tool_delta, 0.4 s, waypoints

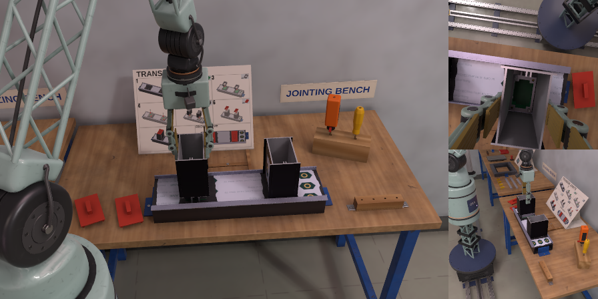R -115 775 1002, 0 100 0, -100 0 -6, 72. Base. Camera 993, -2 61 79, 100 3 0

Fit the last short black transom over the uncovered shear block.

R500500509500500500490 B500500500
